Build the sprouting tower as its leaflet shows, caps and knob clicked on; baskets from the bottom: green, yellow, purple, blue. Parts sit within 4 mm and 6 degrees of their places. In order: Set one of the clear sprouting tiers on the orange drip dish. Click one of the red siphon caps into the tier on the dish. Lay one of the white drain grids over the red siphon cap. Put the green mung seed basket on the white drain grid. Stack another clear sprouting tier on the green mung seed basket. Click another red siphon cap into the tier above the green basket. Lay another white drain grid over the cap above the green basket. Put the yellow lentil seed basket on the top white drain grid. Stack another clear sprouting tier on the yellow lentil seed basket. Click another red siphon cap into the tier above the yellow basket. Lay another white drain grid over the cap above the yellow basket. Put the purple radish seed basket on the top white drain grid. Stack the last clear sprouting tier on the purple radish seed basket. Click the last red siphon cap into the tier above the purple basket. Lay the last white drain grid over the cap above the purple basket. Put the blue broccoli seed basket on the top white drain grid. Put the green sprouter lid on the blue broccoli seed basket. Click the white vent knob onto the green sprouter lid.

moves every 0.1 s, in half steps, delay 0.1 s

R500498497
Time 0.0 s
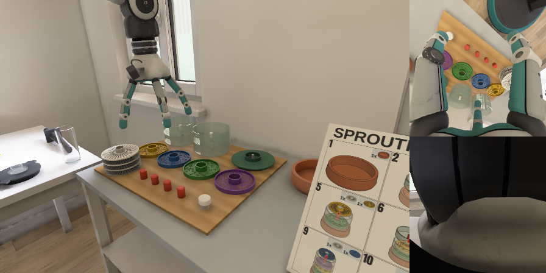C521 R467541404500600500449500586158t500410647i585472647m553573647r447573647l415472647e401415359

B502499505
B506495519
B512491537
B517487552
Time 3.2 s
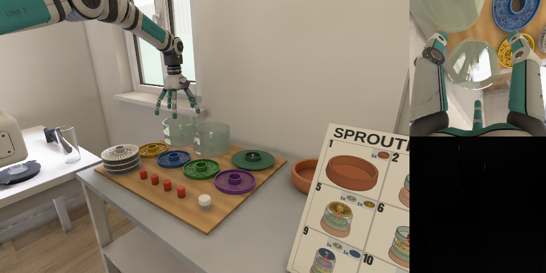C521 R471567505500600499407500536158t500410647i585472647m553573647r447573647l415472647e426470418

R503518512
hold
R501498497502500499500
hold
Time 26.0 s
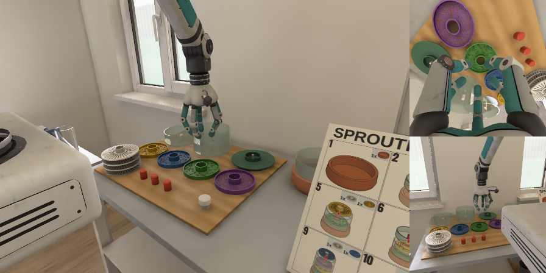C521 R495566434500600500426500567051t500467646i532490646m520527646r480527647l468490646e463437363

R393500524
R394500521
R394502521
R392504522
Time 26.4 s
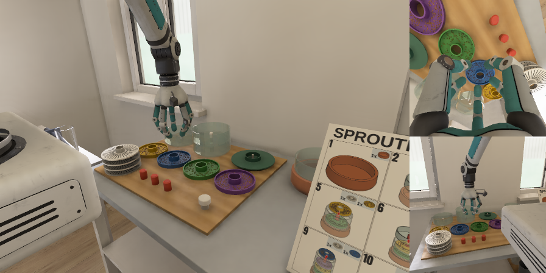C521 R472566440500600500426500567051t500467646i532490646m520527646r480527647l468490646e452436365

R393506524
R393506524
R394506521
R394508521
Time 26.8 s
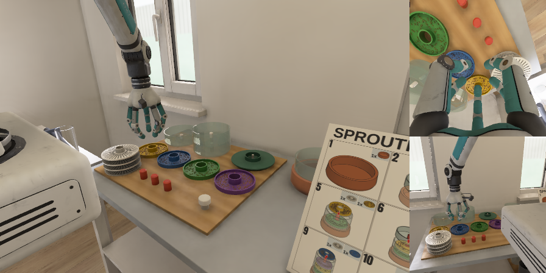C521 R448568445500600500426501567051t500467646i532490646m520527646r480527647l468490646e442438369

R398512521
R408514521
R432516514
R458514506
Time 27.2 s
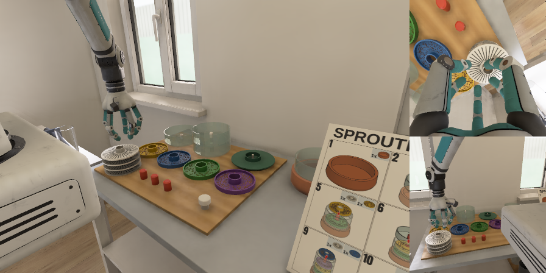C521 R427571451500600500426501567051t500467646i532490646m520527646r480527647l468490646e431442372

R483506500
R496500498
hold
hold
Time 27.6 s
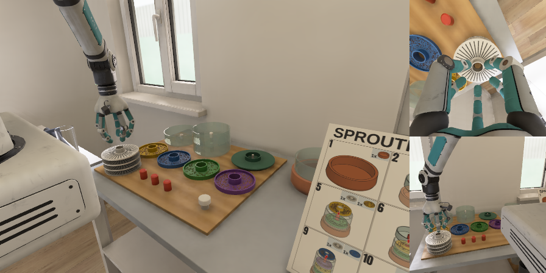C521 R421573452500600500426500567051t500467646i532490646m520527646r480527647l468490646e429444374

R501510497t500502500i497501500m498497500r502497500l503501500
R501522497t500501500i498500499m499498499r501498499l502501499
R501538497t500504499i493502498m496494498r504494498l507502498
R502544499t500501500i498500500m499499500r501498500l502500500
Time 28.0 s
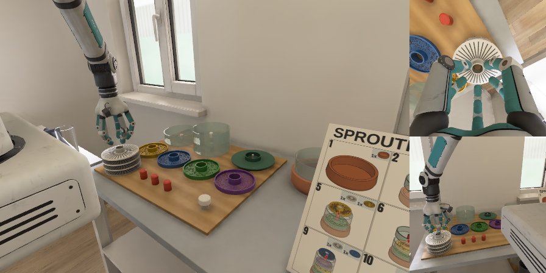C521 R421575452500600500426500567048t500468646i530490646m519525646r481526646l470490646e429446375

R501540497t500504501i496501501m497497501r503497501l504501501
R501524497t500507501i495502501m496495501r504495501l505502501
R499510496t500510501i491503501m494492501r506492501l509503501
Rt500511500i489504500m493491500r507491500l511504500
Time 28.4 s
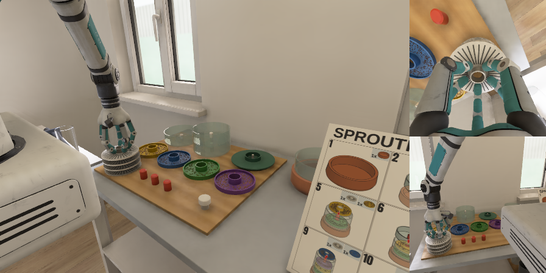C521 R421584452500600500426500567039t500472647i526491646m516522647r484522647l474491647e428450378

R501498497t500505499i497501499m498497499r501498499l504501499
Rt500503497i496501496m497495496r504495496l504501496
R501498497t500505495i492502494m494492493r506492493l508502494
R501484497
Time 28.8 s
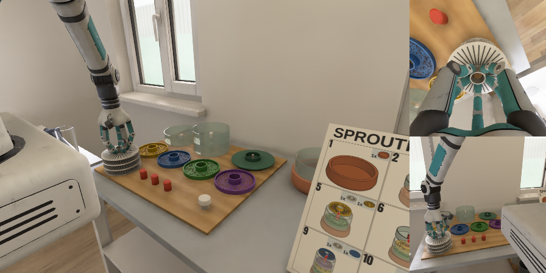C521 R421584452500600500426500567029t500478647i521493647m513518647r487518647l479493647e428451378

R501466497i493503497m495494496r505493496l507502497
R507446496t500506498i494503497r505494497
R520436494
R550440488
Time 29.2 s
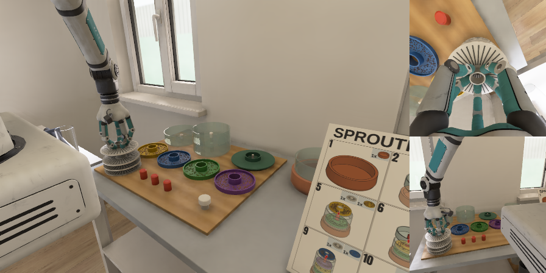C521 R422578451500600500426500567028t500478646i520493646m513517646r487517646l479493646e429447376

R579454478
R599468474
R605476473
R606484471
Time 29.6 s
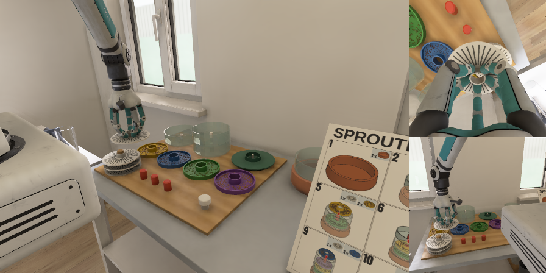C521 R437568448500600500426500567028t500478646i520493646m513517646r487517646l479493646e436439370

R607488473
R607492473
R606492471
R606494471
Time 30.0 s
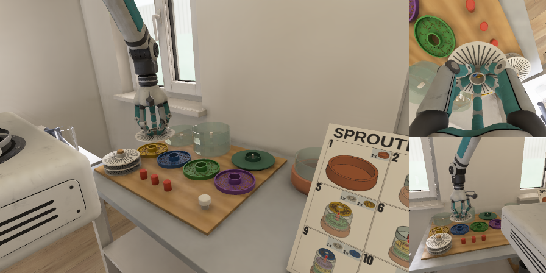C521 R460566443499600500426499567028t500478646i520493646m513517646r487517646l479493646e447436367

R606496471
R609498472
R609498472
R607500473
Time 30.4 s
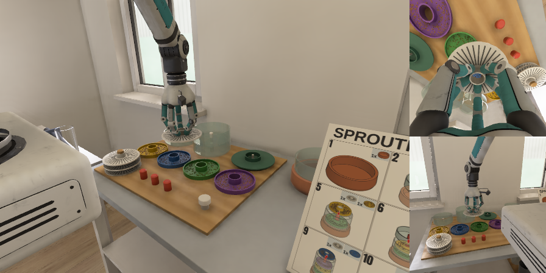C521 R483565437499600500426500567028t500478646i520493646m513517646r487517646l479493646e457436364

R606500471
R606502471
R606502471
R607502473
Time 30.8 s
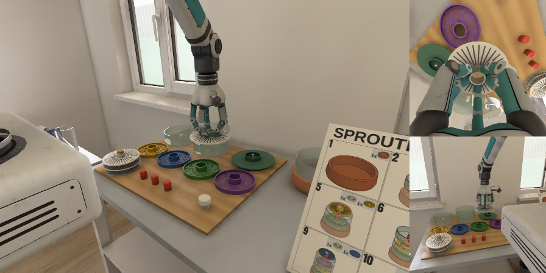C521 R506566431499600500426500567028t500478646i520493646m513517646r487517646l479493646e468439362

R606504471
R606506471
R606506471
R607506473
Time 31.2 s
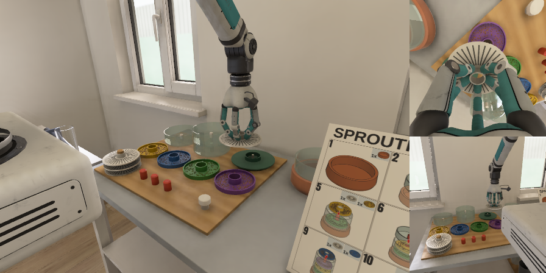C521 R529567426499600500426500567028t500478646i520493646m513517646r487517646l479493646e479445360

R607508473
R607508473
R606510471t500506497i494501497m495495497r506494496l507503497
R606512471
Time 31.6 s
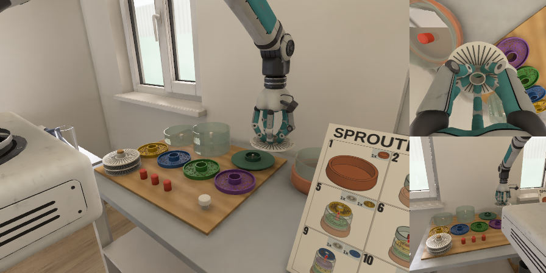C521 R552569420499600500426500567028t500478646i520493646m513517646r487517646l479493646e491455358

R605514473
R600516473
R590518475
R565518482
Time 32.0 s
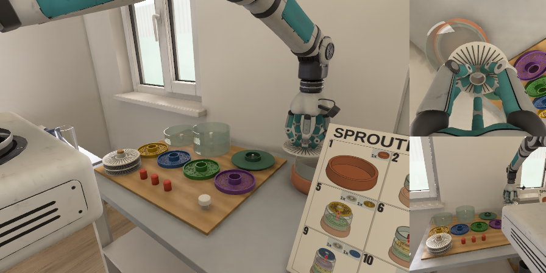C521 R575573415499600500426500567028t500478646i520493646m513518646r488518646l479494646e502471356

R538514489
R515506494
R503500498
R499498498
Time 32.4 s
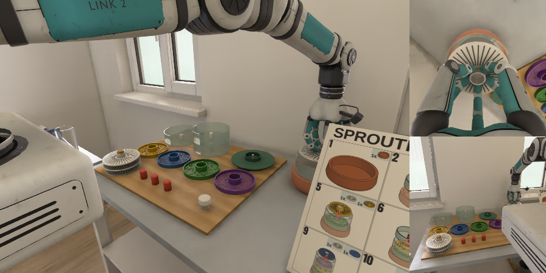C521 R585576412499600500426500567028t500478646i520493646m513518646r488518646l479494646e506484354

Ri494503498m494495497l507502497
hold
hold
hold
